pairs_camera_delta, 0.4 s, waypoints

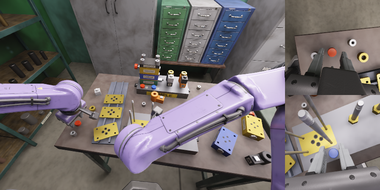R 24 152 449, 17 21 96, 94 25 -22, 32. L -296 108 524, -33 51 79, 41 -68 61, 42. Base. Camera 515, 0 -67 -74

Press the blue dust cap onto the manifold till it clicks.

R: position x=-1 y=+1 z=-2 rotation rx=-1.2 ry=-0.2 rz=+0.2 grip=+1 | L: position x=+0 y=+1 z=+0 | base forward=+0 left=+0 turn_left=-0.1
